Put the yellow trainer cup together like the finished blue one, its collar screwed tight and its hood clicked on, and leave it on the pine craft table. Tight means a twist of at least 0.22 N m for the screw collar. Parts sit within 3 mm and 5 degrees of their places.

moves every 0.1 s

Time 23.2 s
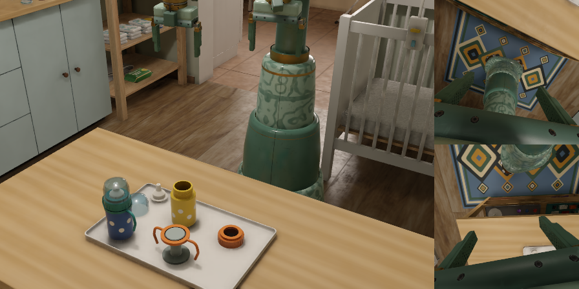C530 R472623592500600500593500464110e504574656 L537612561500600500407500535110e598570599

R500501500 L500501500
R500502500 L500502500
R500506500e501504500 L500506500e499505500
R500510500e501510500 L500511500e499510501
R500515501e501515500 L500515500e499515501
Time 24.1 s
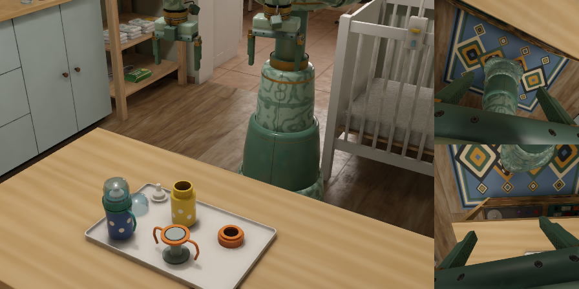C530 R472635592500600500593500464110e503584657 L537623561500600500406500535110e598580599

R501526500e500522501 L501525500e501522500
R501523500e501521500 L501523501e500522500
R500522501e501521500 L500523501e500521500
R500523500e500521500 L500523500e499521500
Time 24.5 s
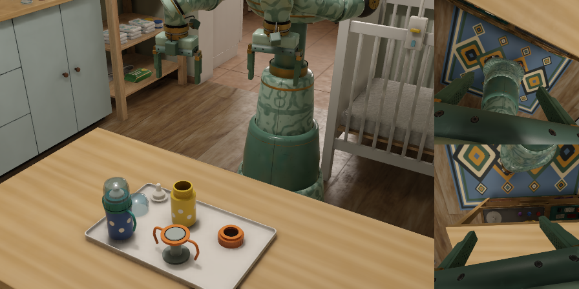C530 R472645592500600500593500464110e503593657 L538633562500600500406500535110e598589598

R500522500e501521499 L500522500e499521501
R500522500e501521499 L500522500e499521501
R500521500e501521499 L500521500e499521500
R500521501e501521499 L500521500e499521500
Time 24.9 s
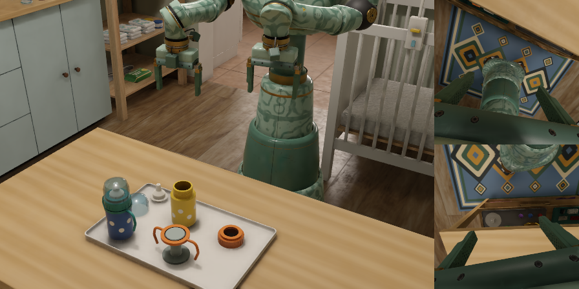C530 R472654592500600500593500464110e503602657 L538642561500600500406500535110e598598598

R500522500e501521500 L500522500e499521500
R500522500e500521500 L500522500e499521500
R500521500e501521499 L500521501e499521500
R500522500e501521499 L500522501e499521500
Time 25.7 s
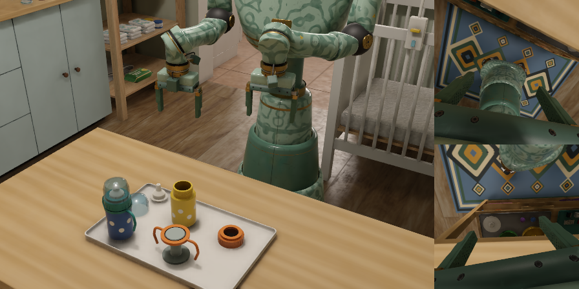C530 R472672592500600500593500464110e503620657 L537660561500600500406500535110e598617598

R500522500e500521499 L500522500e499522500
R500522501e500521500 L500523500e499522500
R500522500e501521499 L501522500e499522500
R501521500e501521499 L500521500e499522501
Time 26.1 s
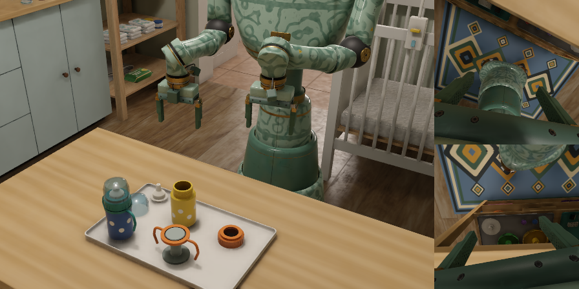C530 R472681592500600501593500464110e503629657 L537669561500600500407500535110e598626598

R501521500e501521499 L500522500e499522500
R500521500e501521499 L500521500e499522500
R500518500e503521498 L500517500e497522502
R500512500e504518497 L500512501e496519503
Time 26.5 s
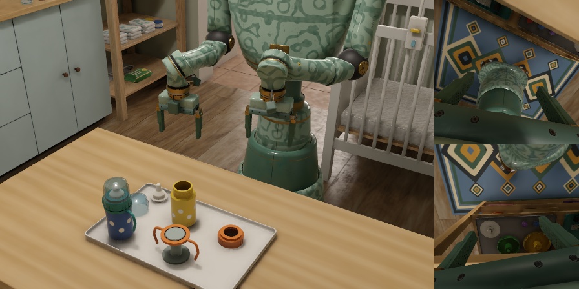C530 R472688592500600500593500464110e504638657 L538677561500600500407500536110e598635598

R500507500e503511498 L500508500e498511502
hold
R500502500
hold
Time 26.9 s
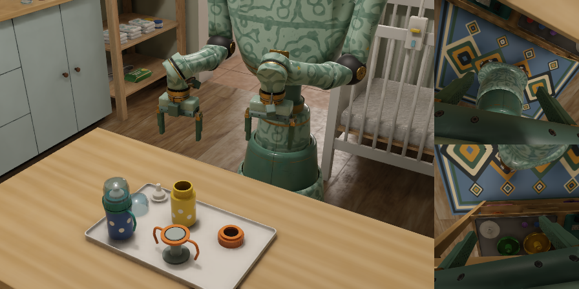C530 R472690592500600500593500464110e504641656 L537679561500600500406500535110e597638599

hold
hold
Re494500503
Re486501506
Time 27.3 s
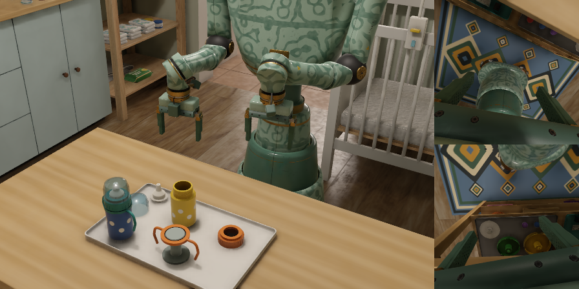C530 R472690592500600500593500464110e503641657 L537679561500600500407500535110e597638599

Re482501508
hold
hold
hold
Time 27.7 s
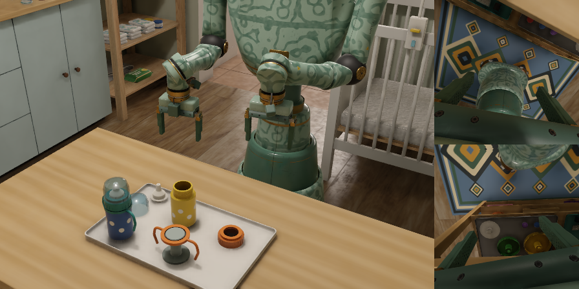C530 R472690592500600500593500464110e498641659 L537679561500600500407500535110e597638599

B501500499
B504500493
L500501500 B508500482
B513500470
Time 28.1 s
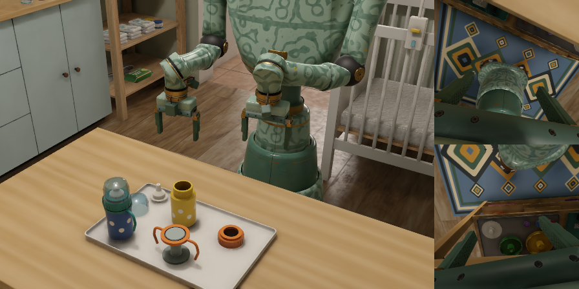C530 R469690593500600500592500461110e498641659 L534679560500600500408500539110e596638596

B519500460
B524500451
B527500443
B529500437
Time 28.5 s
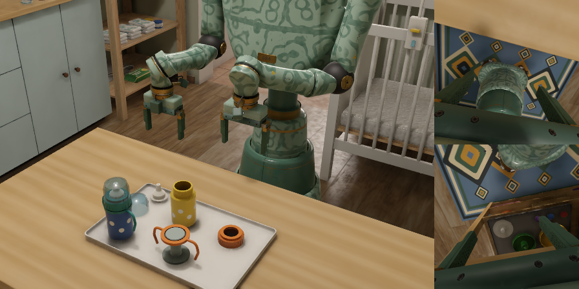C530 R458690598500600500585500447110e497641658 L517679555500600500415500552110e585638583

B531500433
B533500431
B533499432
B531499434
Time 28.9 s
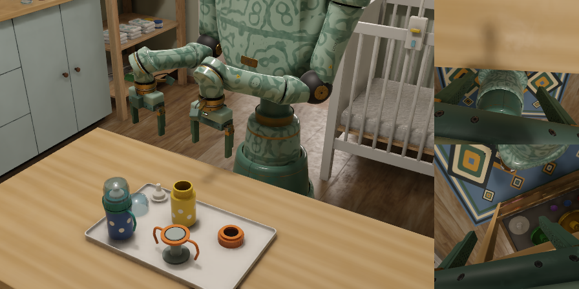C530 R445690606500600500573500431110e495641658 L494679553501600500427500568110e566638567

B529500438
B526500445
B523500453
B518500463
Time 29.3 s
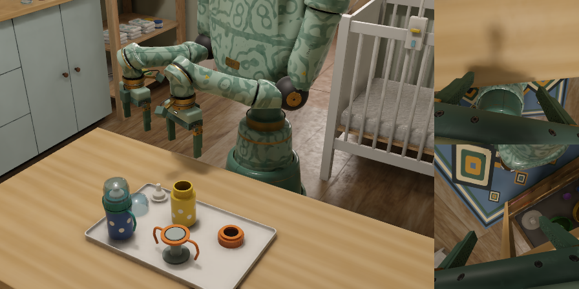C530 R436690615501600500561500421110e494641658 L476679555501600500438500579110e549638557

B513500473
B507500485
hold
hold
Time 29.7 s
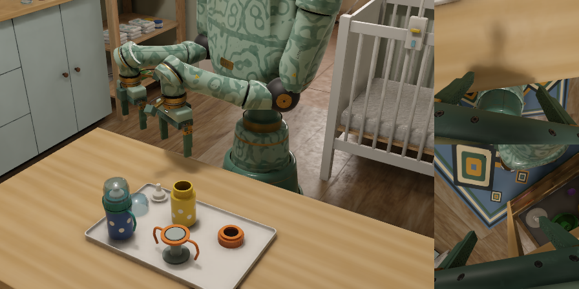C530 R434690617500600500558500419110e493641658 L472679556501600500441500581110e543638554

hold
hold
R502498492498493501468 L500500497500501500468
R504495484495485503500 L501498493
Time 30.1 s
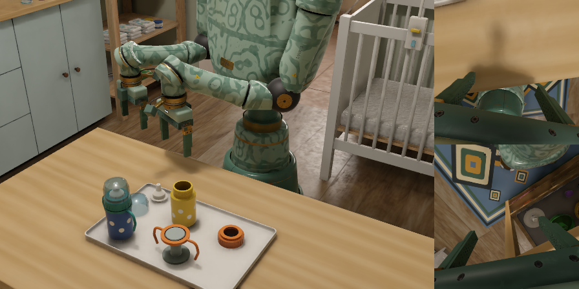C530 R435689615499600498564499423093e493641659 L472678555501600500442500581090e543638554

R506492475492475506500 L502496488500502500500
R507490470490467508500 L503494484500503500500
R507489467489461511500 L503492478500504500500
R507489467489459514500 L503491475500505500500
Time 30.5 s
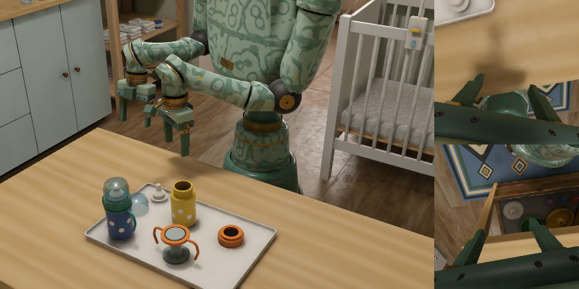C530 R437685602491598482593502463078e489641666 L473675547500600500446500584078e543638552

R507490469490460516500 L503490473500506500500
R506490470491460518500 L504490472500506500500
R505491471492461520500 L504490471500507500500
R505491472493462522500 L504489471500507500500e498497485
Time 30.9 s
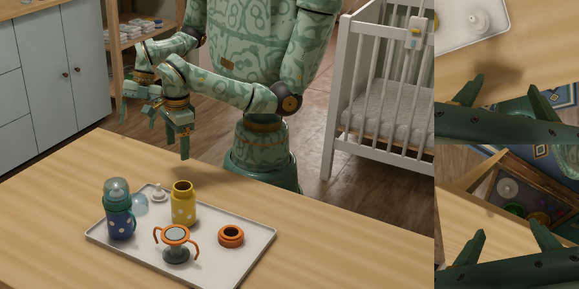C530 R440680590481591463595527517078e480638675 L475670535500600500455500589078e543638547

R505491472494463524500 L504489471500508500500
R505490472494463526500e481492510 L504490471499508500500
R505491473495465528500 L504490471499508500500e500493474
R505491473496467529500 L504490471500508500500e504489462
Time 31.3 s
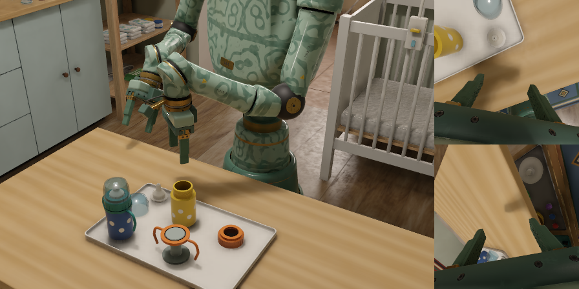C530 R442676578472579445558560556078e473635679 L477665523500600500466500594078e543636538

R505491473497468531500 L504490470500508500500e506486456
R504491473498469533500 L504490470500508500500e506483456
R504492473499471535500 L504490471500507500500e507481458
R504492472499473536500 L504491471500507500500e507479462
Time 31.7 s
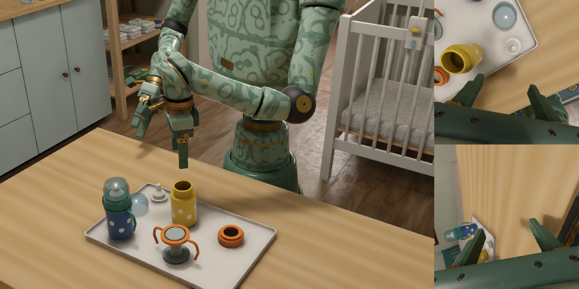C530 R443672566466563430496573568078e465633677 L478660510500600499476501597078e546629520

R505492471500476537500 L504492470500507500500e507478465
R505492471500478539500 L504493469501507500500e507478469
R505493470501479540500 L505494469501506500500
R504494468502481541500 L505495469500505500500
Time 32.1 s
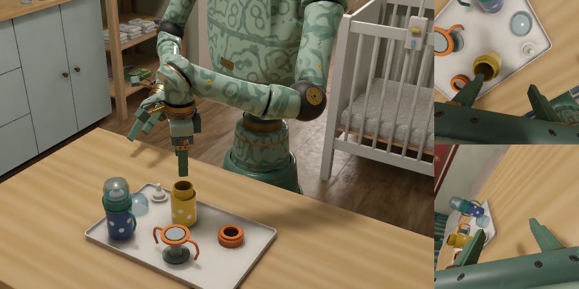C530 R445669554460543419438552558078e462633670 L480657497500600500486500599078e549621508

R504496466502484541500 L504499471500504500500
R504498464502486541500 L503503473500503500500
R502504461502490535500 L503508479
R500510461502493526500 L502511486
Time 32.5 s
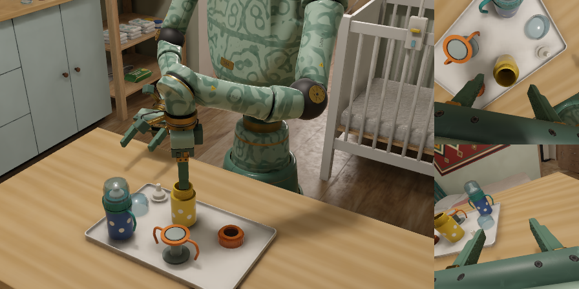C530 R446670538457524413411508546078e463635656 L481658487500600501490499599078e549619506

R498514470501496514500 L501511493499500500500
R497514481 L500508497
R497509492 L500505500
R499504498
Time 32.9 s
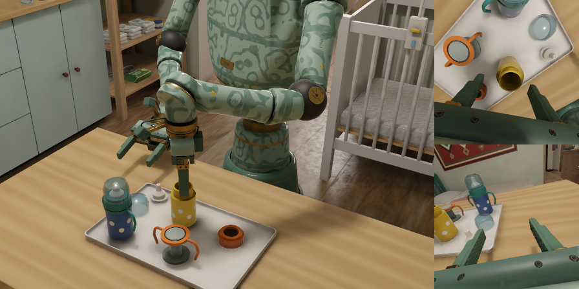C530 R445674531458521412410500543078e464635646 L481661486500600500490500599078e549620507

hold
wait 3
R499502500 L500502501
hold
R500502500
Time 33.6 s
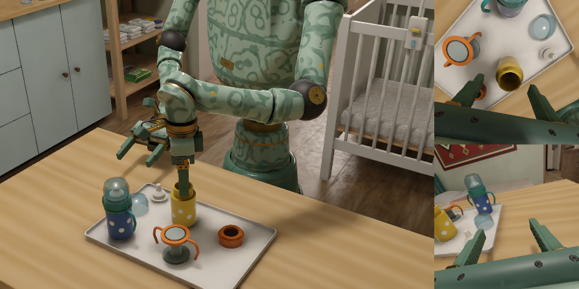C530 R445674531458521412410500544078e464635645 L481661486500600500490500599078e549620507

hold
hold
L499510501
L499520503
L499525504500500501500
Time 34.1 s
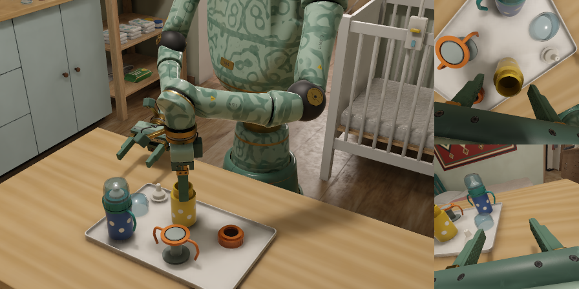C530 R445674531458521412410500544078e465635645 L481666487500600500490500599078e549621508

L499524503
L499520501e499506508
L500515501
L500509501
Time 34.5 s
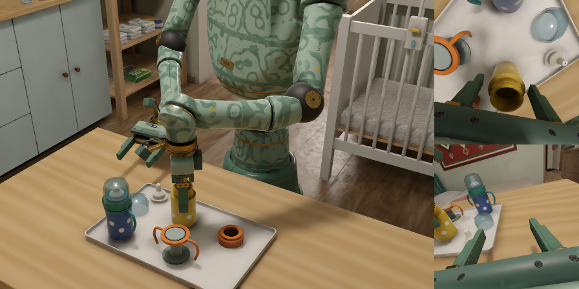C530 R445674531458521412410501544078e465635645 L480674487500600500489500599078e548624511

hold
L500501500
hold
L500500500500500500460
L500501500500500500460
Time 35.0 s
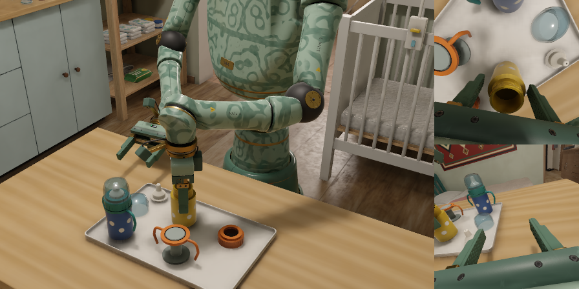C530 R445674531458521412410501544078e465635645 L480674487500600500490500599076e549624512

L500501500500500500460
L500501500500500500490
L500500500500500500490
L500494501500500500490
L498486502
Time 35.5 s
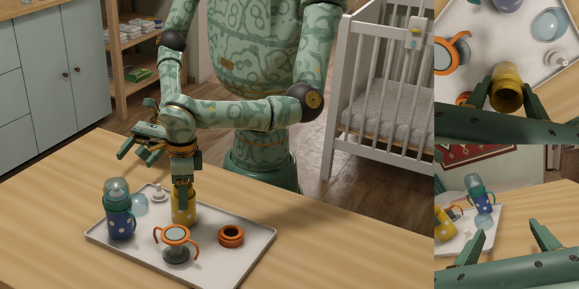C530 R445674531458521412410501544078e465635645 L480673487500600500490500599053e549623511

L493477506
L485471512500501500500
L475473520500505500500
L467479526500509500500
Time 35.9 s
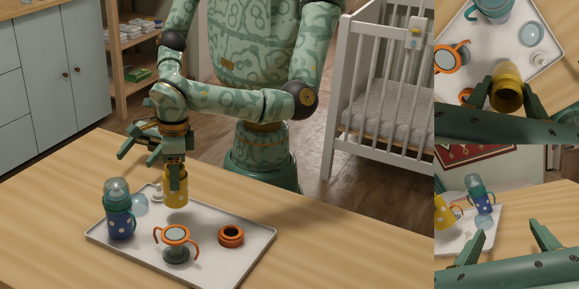C530 R445674531457521412410500544078e465635645 L474662492499600500493500600053e543621511

L463488531500514499500
L461494532500517500500
L460499532500519500500
L461503532500520500500
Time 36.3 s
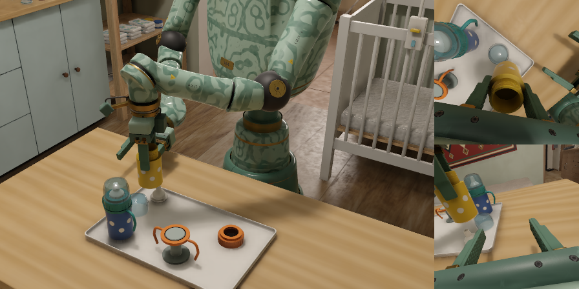C530 R445674531457521412410500544078e465635645 L458658505500600500516500599053e528618516

L462510532500519501500
L464517530500516501500
L470524524499511501500
L478528517499507501500
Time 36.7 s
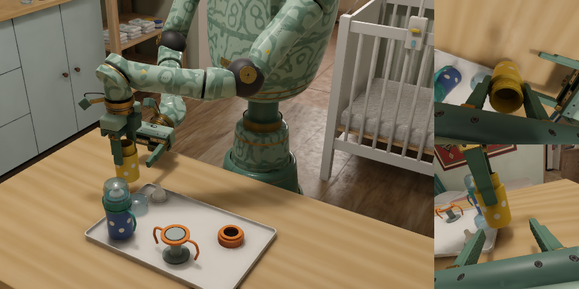C530 R445674531457521412410501544078e465635645 L443665518501600500538500592053e514613524

L488526510
L494521504
L498517502
L499513500
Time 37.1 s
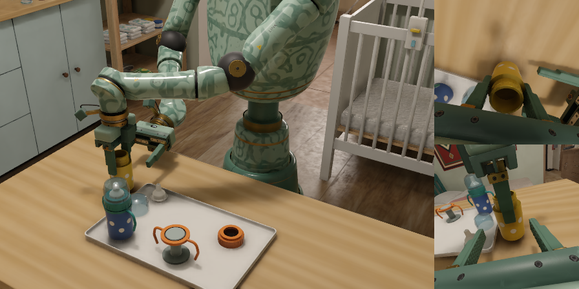C530 R445674531458521412410501544078e465635645 L439674520501600500541500591053e511612528

L500507500
hold
hold
L501502500500500500527
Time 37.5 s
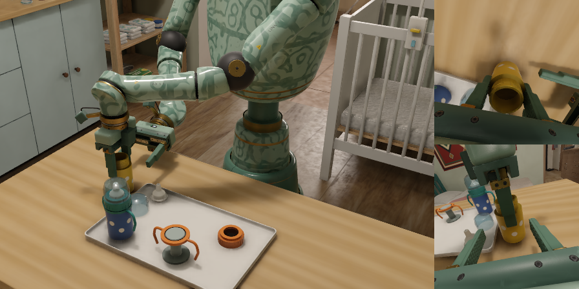C530 R445674531458521412410501544078e465635645 L439675520500600500541500591053e511612529

hold
L500502500
hold
L500496500
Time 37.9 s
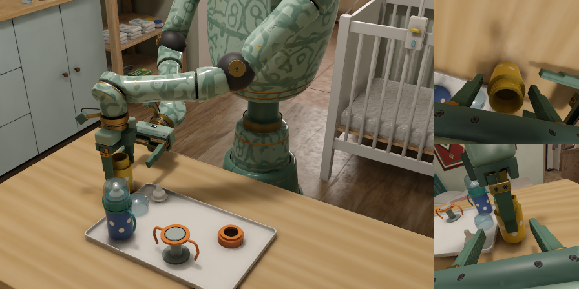C530 R445674531458521412410501544078e465635645 L439676520500600500541500591080e511612529

L501487499
L503476496
L506465491
L511460483
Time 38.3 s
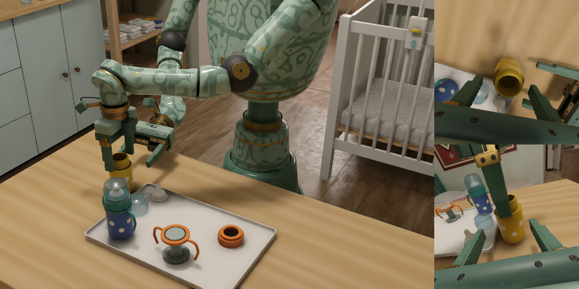C530 R445674531458521412410501544078e465635645 L441666519500600500541500591080e513612526

L517462474500501500500
L522469465500503499500
L525478459501503499500
L527485456501503499500
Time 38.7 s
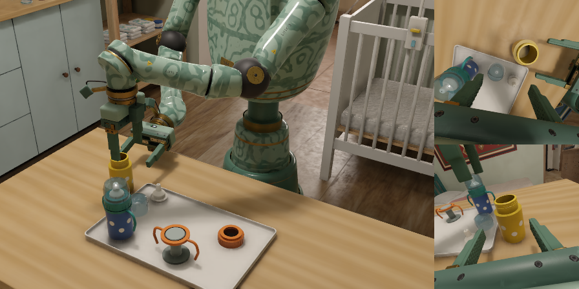C530 R445674531458521412410501543078e465635645 L449652505500600500544500590080e519611516

L528492455500503500500
L529497454500504500500
L529501454500504499500
L528504454500503499500
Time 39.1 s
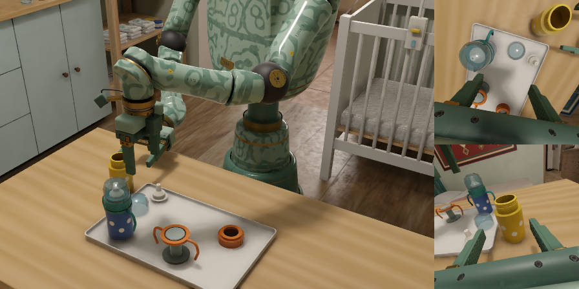C530 R445674531458521412410500544078e465635645 L461649485500600500548500588080e528610507

L528507454500503500500
L528513455500503500500
L527520457499503500500
L522527464499502500500
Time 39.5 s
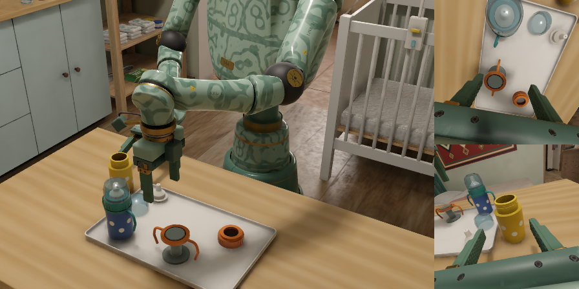C530 R445674531458521412410500544078e465635645 L473654466500600501552499585080e535608501

L517534472
L510534482
L505528492
L501518498
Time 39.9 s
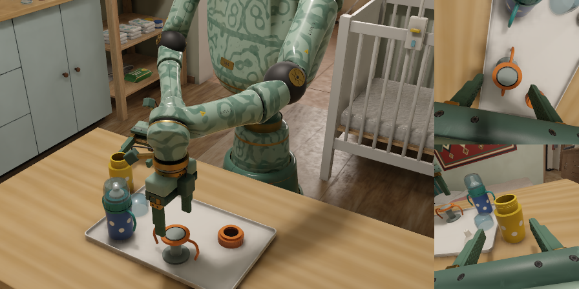C530 R445674531458521412410500544078e465635645 L478666458500600501553499585080e535607501

hold
hold
hold
hold
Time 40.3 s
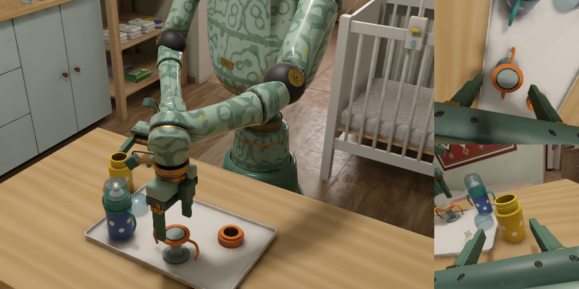C530 R445674531458521412410501544078e465635645 L478669458500600500553500585080e535608501

R496503495500500501500 L500505501
R492506489 L500509501
R488509482 L500512501500499500500
R486511479 L500512501
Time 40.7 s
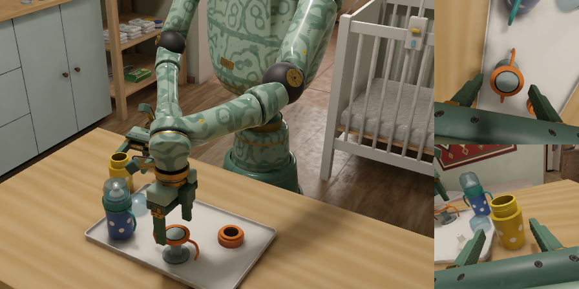C530 R442676527457520412410500544078e464633640 L478672458500600500552500585080e534608502

R487510481 L500511501
R491508485 L500509501
R494507489500501500500 L500508501
R495506492 L500507500
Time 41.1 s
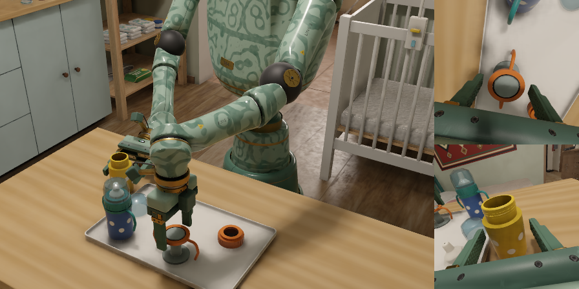C530 R437679519457520412410500544078e465630629 L478676458500600500552500585080e533608503

R497504495 L500505500
hold
hold
hold
R500501500500500500460 L500501500500499500460
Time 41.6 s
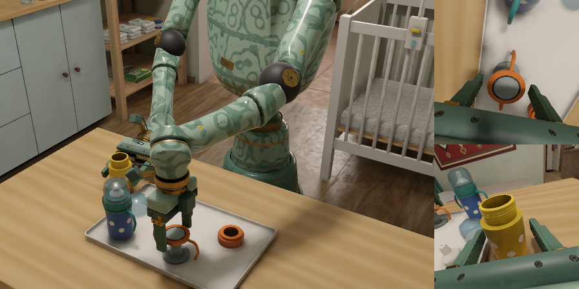C530 R437680519457520412410500544078e465629627 L478677458500600500552500585080e533608503

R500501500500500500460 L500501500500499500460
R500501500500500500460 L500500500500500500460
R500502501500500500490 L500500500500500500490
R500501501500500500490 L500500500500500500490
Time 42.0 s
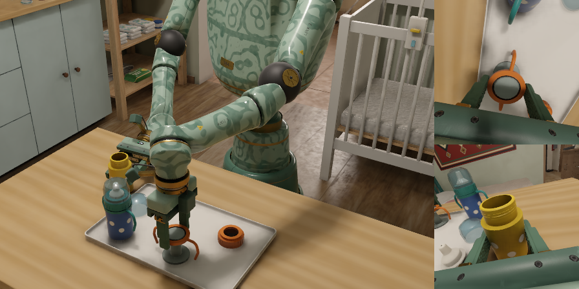C530 R437680519457520412410500544053e465629627 L478677458500600500551500586061e533608503

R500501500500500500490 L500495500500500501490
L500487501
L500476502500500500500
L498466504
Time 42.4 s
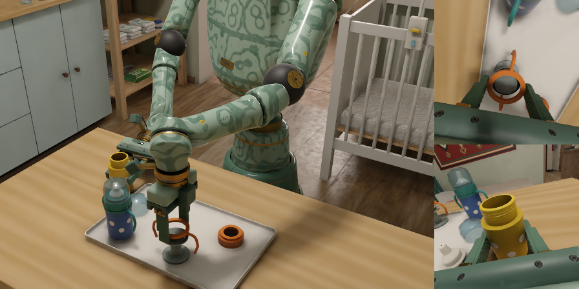C530 R436680519457520412410500544053e465629627 L477671459499600500551501586061e536609502

L496457508
L493452513500498500500
L489453519500489500500
L485458526501480499500
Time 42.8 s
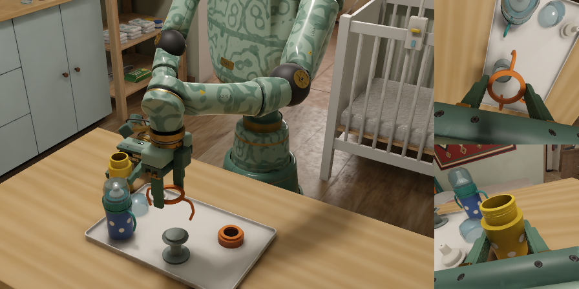C530 R437680518457520412410500544053e465629627 L474651464499600499546502589061e537608500

L480465533501473499500
L476471538501469500500
L473480543501466500500e485489500
L472488545501464500500
